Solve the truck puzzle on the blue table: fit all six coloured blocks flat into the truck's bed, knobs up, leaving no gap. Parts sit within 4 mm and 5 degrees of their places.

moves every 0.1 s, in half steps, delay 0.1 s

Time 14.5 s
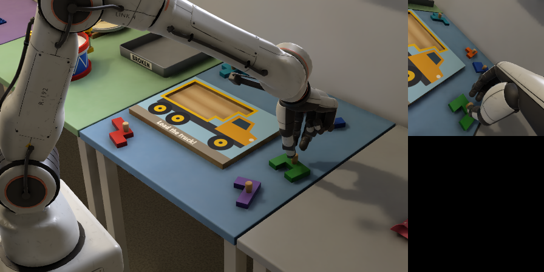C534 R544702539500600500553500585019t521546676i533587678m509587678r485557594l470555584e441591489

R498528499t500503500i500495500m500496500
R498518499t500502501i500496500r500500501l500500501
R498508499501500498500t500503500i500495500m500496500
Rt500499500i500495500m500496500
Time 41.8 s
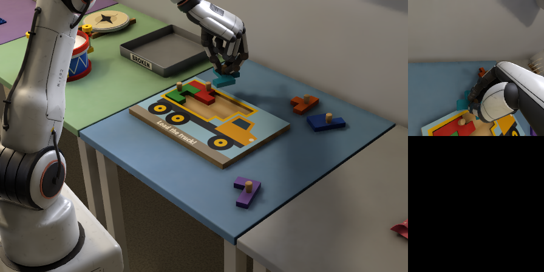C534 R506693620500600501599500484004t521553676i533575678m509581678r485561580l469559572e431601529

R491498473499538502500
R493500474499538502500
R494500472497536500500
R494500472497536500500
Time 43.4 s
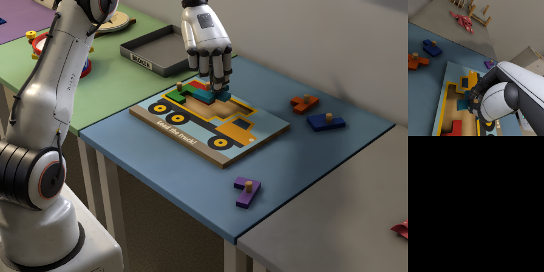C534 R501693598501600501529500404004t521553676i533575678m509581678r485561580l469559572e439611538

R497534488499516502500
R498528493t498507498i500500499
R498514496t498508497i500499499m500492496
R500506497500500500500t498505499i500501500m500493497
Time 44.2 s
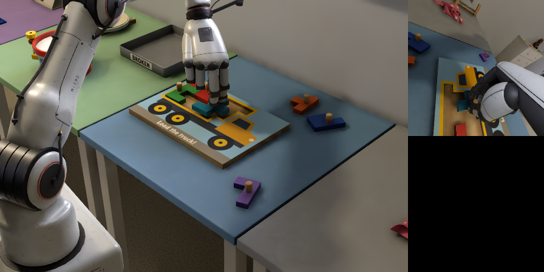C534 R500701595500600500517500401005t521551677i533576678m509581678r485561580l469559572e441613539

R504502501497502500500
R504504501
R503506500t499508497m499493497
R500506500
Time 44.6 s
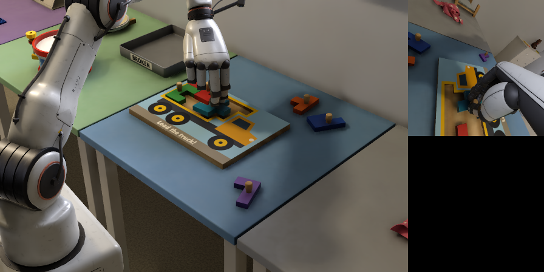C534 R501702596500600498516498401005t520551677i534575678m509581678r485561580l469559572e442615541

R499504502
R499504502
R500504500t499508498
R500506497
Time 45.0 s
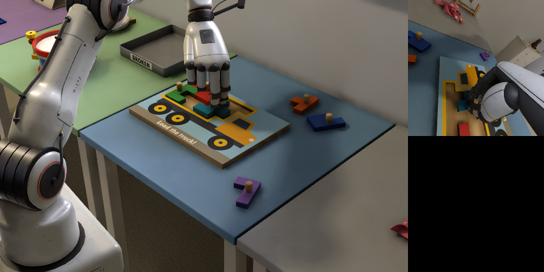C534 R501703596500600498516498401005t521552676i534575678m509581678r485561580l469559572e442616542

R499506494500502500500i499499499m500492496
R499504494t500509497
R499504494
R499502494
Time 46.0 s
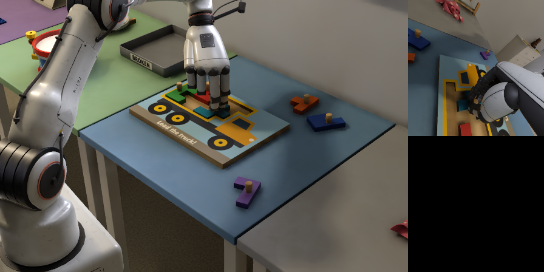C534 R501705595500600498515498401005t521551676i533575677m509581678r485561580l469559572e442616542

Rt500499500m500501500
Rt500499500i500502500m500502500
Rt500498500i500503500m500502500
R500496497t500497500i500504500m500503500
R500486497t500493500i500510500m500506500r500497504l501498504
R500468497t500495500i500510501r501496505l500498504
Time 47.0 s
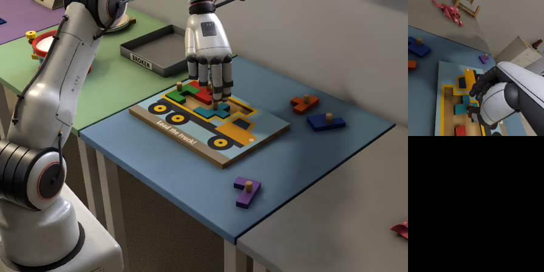C534 R503697595500600500517500402023t521544676i533588678m509589678r486558588l469556580e442614539

R562496483501474498500r500500503l501500502
R575498480503468500500r500500503l500500502
R586498479503466500500r500500503l500500502
R589498479501466498500
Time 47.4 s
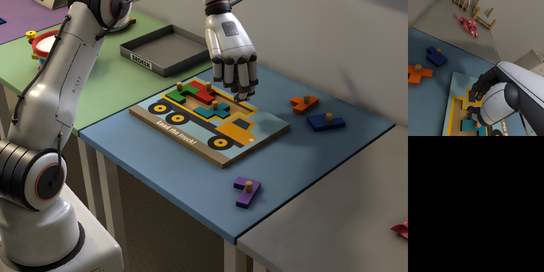C534 R517696592499600500537501407024t521544676i533589678m509589678r486557592l469556583e444612536

R586498479501464498500l501499501
R586498479501464498500
R587498480502464497500
R589496481502464497500
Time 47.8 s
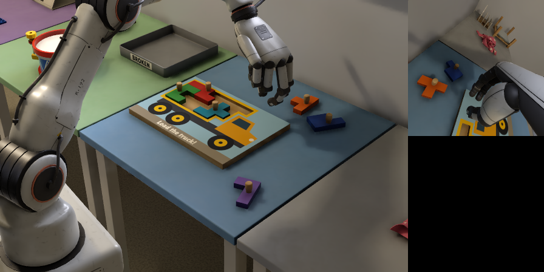C534 R536696588498600500561501421024t521544676i533589678m509589678r486557593l470555584e449612532

R586496479502466497500
R587498480501464496500
R585498481502464497500
R582498481502466497500
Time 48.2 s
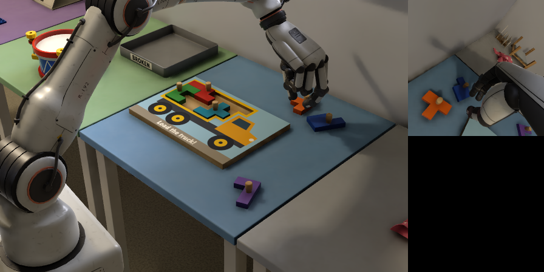C534 R556696583499600500580501440024t521544676i533589678m509589678r486557593l470555584e454612528

R571498482502472497500
R554498487502480497500
R536504490502486497500
R517516495502492497500
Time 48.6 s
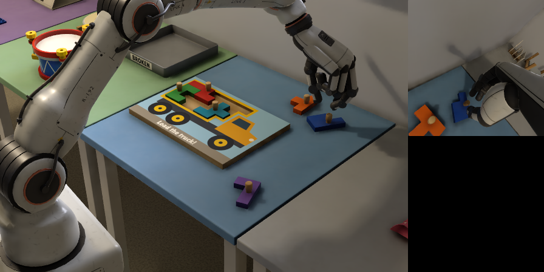C534 R570696580499600500590501456024t521544676i533589678m509589678r486557593l470555584e460614525

R504516498
R500508500
hold
hold
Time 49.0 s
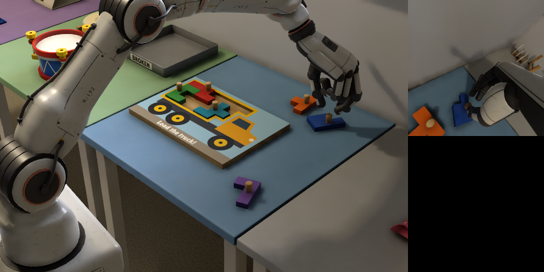C534 R571699580500600501591501458024t521544676i533589678m509589678r486557593l470555584e461614524

hold
R498506499t500501500i500499500m500499500
R496516499498500499500t501505499i500497499m500497499r500500499l500500499
R496526499t500502500i500498500m500497500r500500501l500500501
R498530499t500501500i500498500m500499500r500499500l501500500
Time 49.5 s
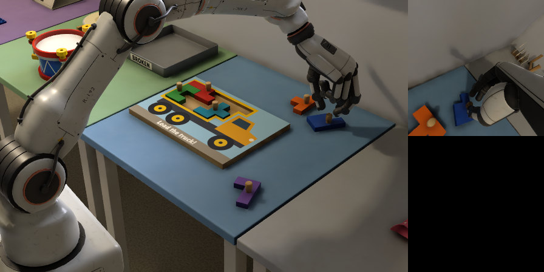C534 R571701580500600501591500458019t521546676i533587678m509587678r486557593l470555584e461614525

R500528497t500504499i500497499m500498499r500500498l501500498
R500518497t500503500i500496500m500495500r499500500l501500500
R498508499i500496500r500500501l500500501
Rt500501501i500497501m500496501
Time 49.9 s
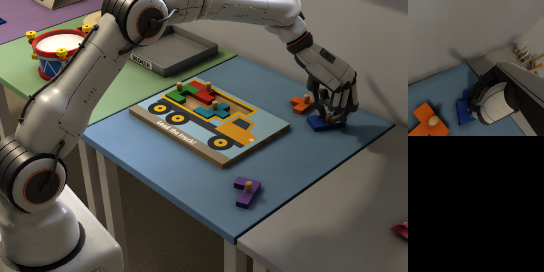C534 R571707580501600500591500458013t522549676i533583678m509583678r486557593l470555584e461616526

Rt500503501i500495500m500495500
Rt500504500i500495500m500494500
Rt499500500i500494500m500499500
Rt500499500i500494500m500501499
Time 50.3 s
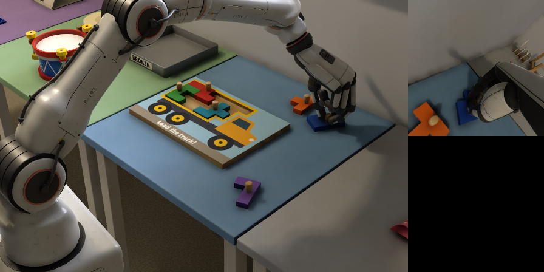C534 R571707580501600500591500458007t522550677i533578678m509579679r486557594l470555585e461616526

Rt500506498i500499499m500497498r500500499l500500499
Rt501511497i499499498m500494498r500500496l500500497
R500498497l501501496
Rr500500496l501501496
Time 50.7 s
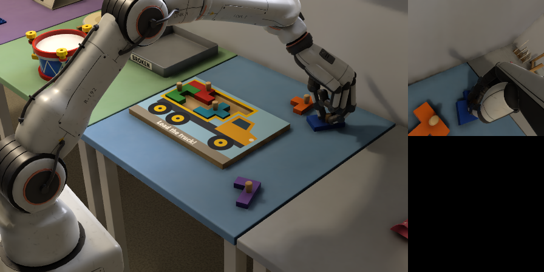C534 R571707580501600500591500458006t522551677i533576678m509579678r486557592l470555583e461616526

R500494497t500508498r500500496l501501496
R498476499r500500496
R494452501500496500500r500501496l501501497
R486434504500490500500m499494497r500501496l500501497
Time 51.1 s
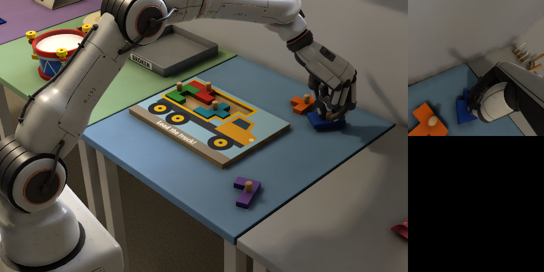C534 R571704580501600500591500458006t522551677i533577678m509579679r486557587l470557578e461615525

R477430507500484500500
R464454510502476501500r499501496l500501497
R455482515502468501500
R451496517500466500500t500509497i500497499r499501497l500501497
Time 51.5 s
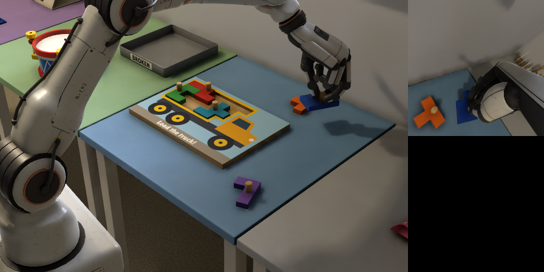C534 R565692582500600501596500473005t522551677i533577677m509579678r486558582l470558575e455608521

R448496517500464500500t500510497m500494497r500502498l500501498
R446498516502464501500m500493497
R449498516502464501500i499497499r500502499
R448498517502464501500r499502499
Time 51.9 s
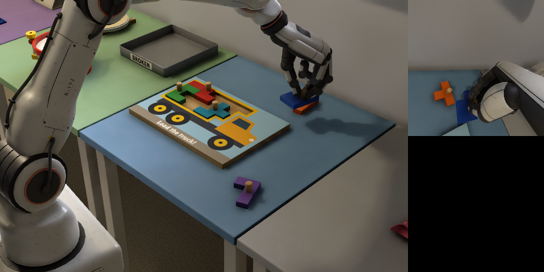C534 R554692586501600500600499500005t522552676i534576677m509579678r486560580l469559572e447600516

R448496517502464501500
R446496516502462501500
R448498517502464501500
R449498516502464501500
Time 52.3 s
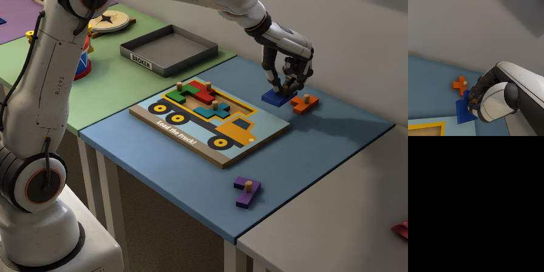C534 R542692590501600500596499528005t522552676i533576677m509579678r485561579l469559572e440595511

R449498516502464501500
R449498516503464502500
R448498517502462504500
R448498517500462503500
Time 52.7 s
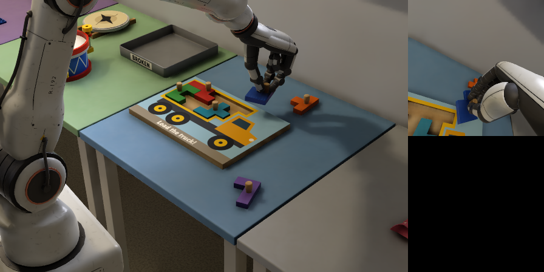C534 R531692595501600500585499553005t522552676i533576677m509579678r485561579l469559572e436592507

R448498517502464501500
R448498517503464502500
R448496517503464502500
R448496517500464503500
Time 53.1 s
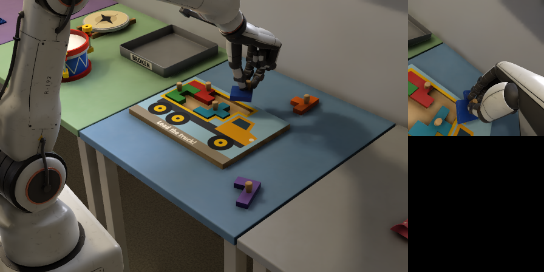C534 R520692599501600500566499575005t522552676i533576677m509579678r485561579l469559572e432591504

R448498517500462503500
R448498517502462504500
R448498517503464502500
R448498517502462501500
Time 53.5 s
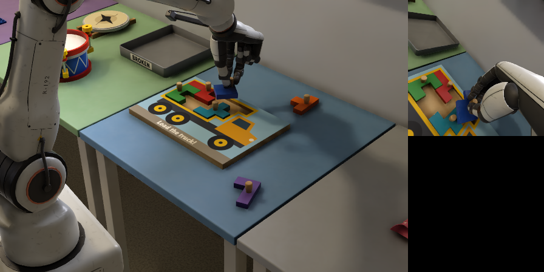C534 R508692603501600500543499590005t522552676i533576677m509579678r485561579l469559572e431590503

R448498517500462503500
R448496517502464504500
R448498517502464504500
R448502517500464503500
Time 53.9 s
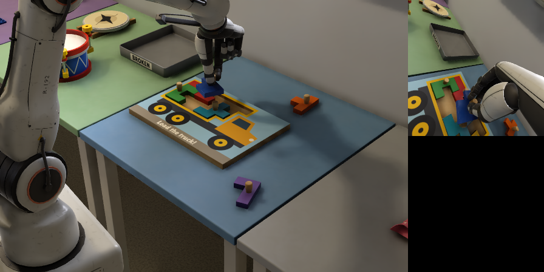C534 R497692607501600501516499599005t522552676i533576677m509579678r485561579l469559572e430590504

R452510515500466503500t499510497i500498500
R462522513500472503500
R473532509500480503500
R483530505500488503500
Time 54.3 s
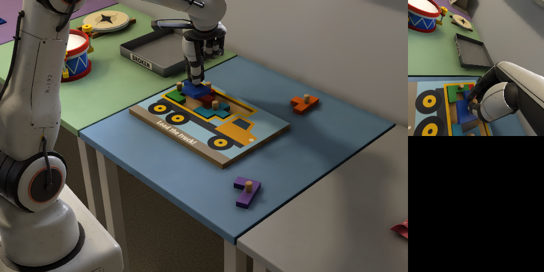C534 R488696611501600500493500600005t522552676i534576678m509579678r485561579l469559572e432591506

R492524501
R498510499
Rt498507498i499499499m499494497
hold
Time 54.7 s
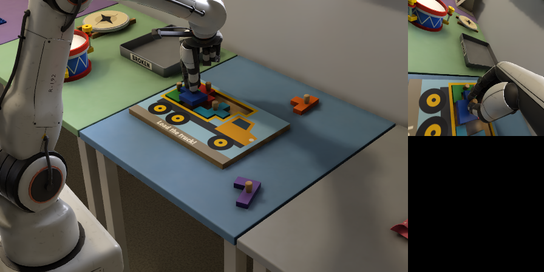C534 R486700611500600500489500599005t522552676i534576678m509579678r485561579l469559572e433592509

hold
R500498497
R498500493504500498500
R496502489507498498500
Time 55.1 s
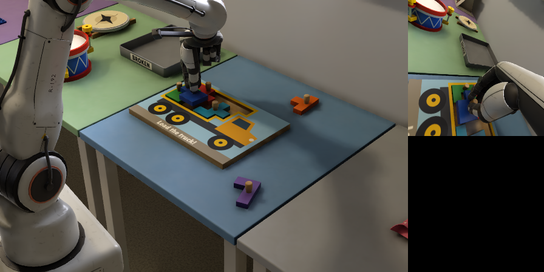C534 R486700611500600501490499599005t521552677i533576677m509579678r485561579l469559572e434592509

R496504489
R499506494
R500506497
R500506500
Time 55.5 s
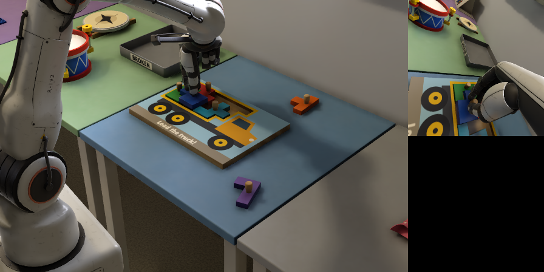C534 R486702610501600504489497599005t521552676i533577677m509579678r485561579l469559572e433592508

R500504500500498500500
R500506497
R500506497
R498506499502502501500
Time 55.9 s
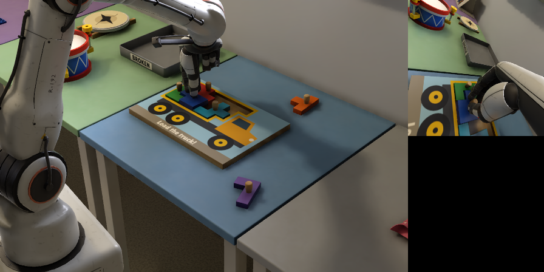C534 R486703610500600503488497599005t521552676i533577677m509579678r485561579l469559572e434592508

R497506498
R497506498
hold
hold
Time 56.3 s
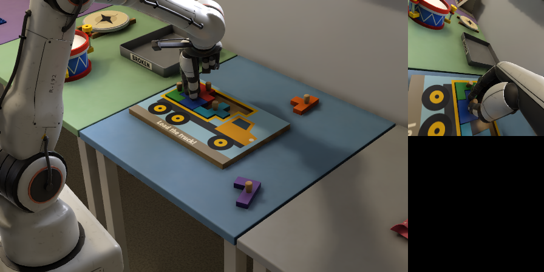C534 R486705610500600504489496599005t521552676i533577677m509579678r485561579l469559572e434593509

Ri500499500
Rt500503499m500497499
Rt500499500i500501500m500501500l500500501
Rt500499500l500500501
R500496497t500498500i500502500m500502500l501500500
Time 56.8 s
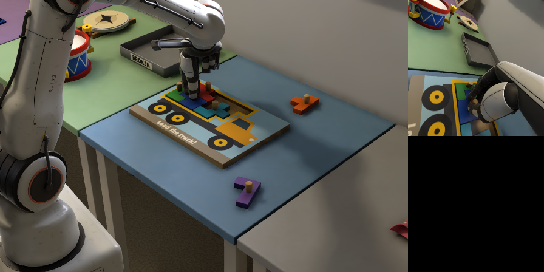C534 R486705610500600504489496599006t522551677i533577678m509580678r485561579l469559572e434593509

R500494497t500498500i500503500m500502500l501500500
R500476497t500496500i500504500m500504500
R500456497498500499500t500494500i500510500m500508500r501497504l501498505
R504454488497502500500t500496500r501496506l500499505
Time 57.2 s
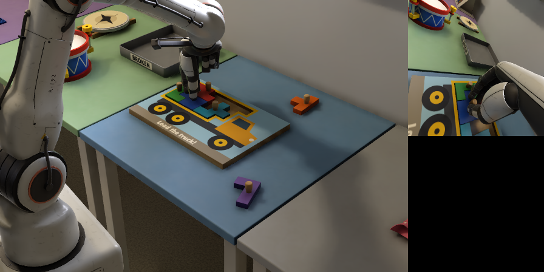C534 R486703610500600504489496599012t521548677i533580678m509583678r485561579l469559573e433592508

R508464473497506500500r500497509l501498505
R517480450497510500500r500499507l502497505
R522490428497514500500r500499505l502497505
R527498409497518500500r500500503l501499505
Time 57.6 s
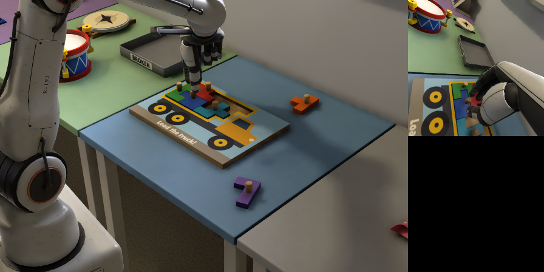C534 R488696605500600502493498600024t521544677i533589678m509589678r486557588l469557579e430590503

R531498400497518500500r500500503
R534500394497520500500
R534500394497520500500r500500502l500500501
R532500395498520499500
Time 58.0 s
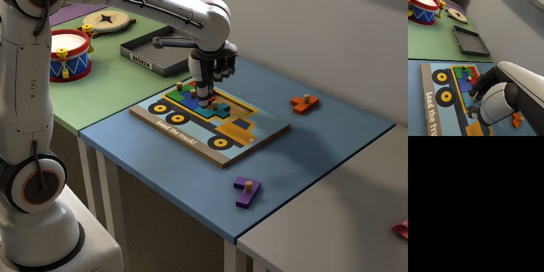C534 R494696584500600502507498600024t521544677i533589678m509590678r486557593l470555584e424587493

R534500397498520499500
R534500397497520500500
R534500394497522500500
R532500395496520499500
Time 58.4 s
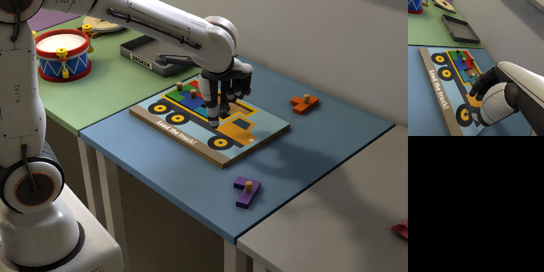C534 R501696561500600502523498597024t521544677i533589678m509590678r486557594l470555584e417585486

R532498395496520499500
R534500397497520500500
R535500395497522500500
R533500398497520500500
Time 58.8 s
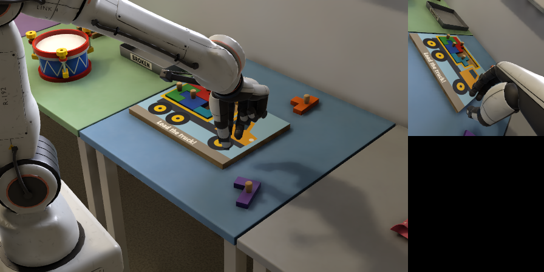C534 R509695538501600502538497593024t521544677i533589678m509590678r486557594l470555584e412585483

R531500404496518499500
R526500419494516501500
R520502439496512502500
R512512466497506500500
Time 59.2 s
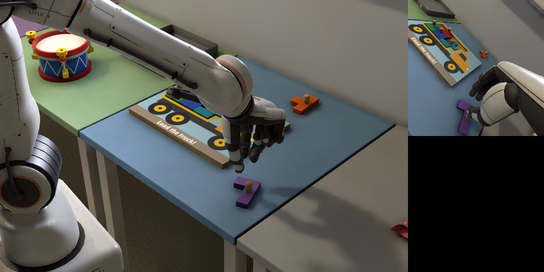C534 R515696518501600502551498586024t521544677i533589678m509590678r486557594l470555584e411585482

R506520487
R501516496
hold
hold
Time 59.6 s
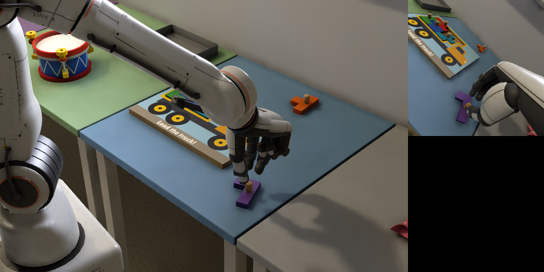C534 R516699513500600501553499585024t521544677i533589678m509590678r486557594l470555584e413585482

R500498500
hold
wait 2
R500500503
hold
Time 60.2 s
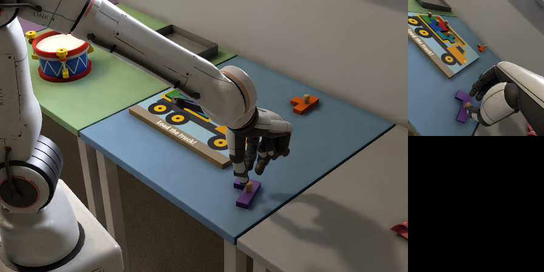C534 R517699513500600501553499585024t521544677i533589678m509590678r486557594l470555584e413585482

hold
hold
R497506498t500501500i500501501m500499500
R495516496500502500500t500505499i500499500m500497499r500501499l501500499
R495526496t500502500i500499500r500501500l501500500
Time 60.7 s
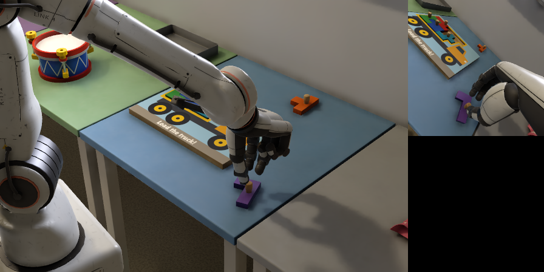C534 R516699514500600501553499585024t521544677i534589678m509589678r486557594l470555584e414585482

R498532499t500502499
R498528499t500504499i500497499m500498499r500500498l500500499
R500520500t500503500i500496500m500496500r500500501l500500501
hold
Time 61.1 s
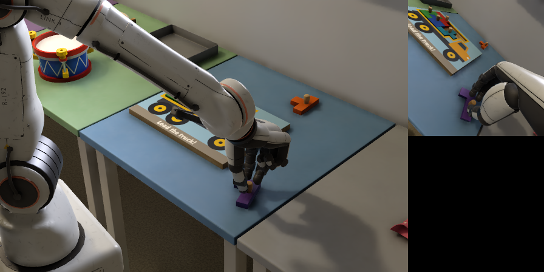C534 R516706513500600500553500585018t522548676i534588678m509586677r486557593l470555584e417585482

Rt500501501i500497501m500497501l500500501
R498498499t500503500i500496500m500496500
R498500499t500504500i500495500m500496500
Rt500504500i500495500m500495500
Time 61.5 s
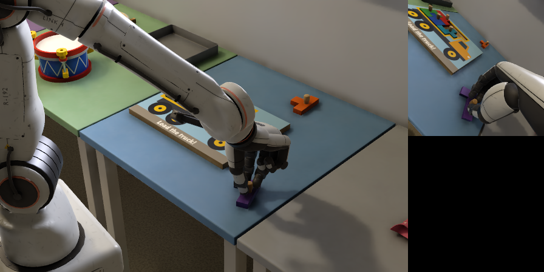C534 R516707513500600501554499584011t522550676i534583678m509582678r486557594l470555585e417585482

Rt500499500i500495500m500501500
Ri500495500
Rt500502499i500499499m500498499
Rt500507498i499499499m500495499r500500498l501500499
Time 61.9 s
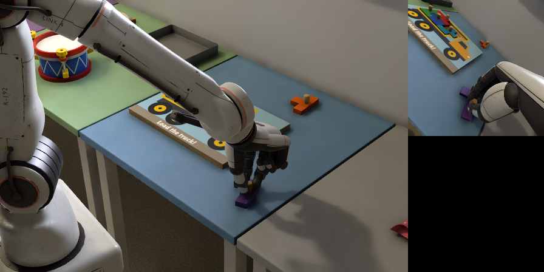C534 R516707513500600501554499584008t522550677i534577678m509582678r486557594l470555585e417585482

Rt500509498r500500496l501500496
R500496500t500509498i499498499r500500496
R499476502m500496498r500500496l501501496
R498452509m500495498r500500496l501501496
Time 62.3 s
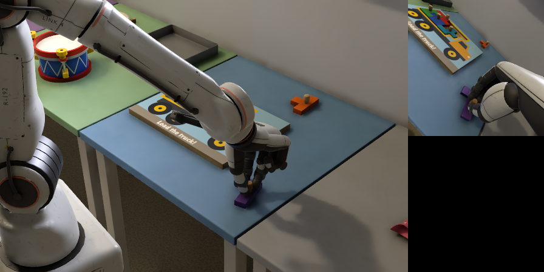C534 R516707513500600501554499584005t522552676i533578678m509580679r486557591l470555582e417585482

R494434526500504500500i500497499r499500496
R491434547500506500500t500508498m500494497r499501496l500501497
R487456571500508500500t500509497r500501496l500501497
R484482590500508500500t500510497i499497499m499493497r500501496l500501497
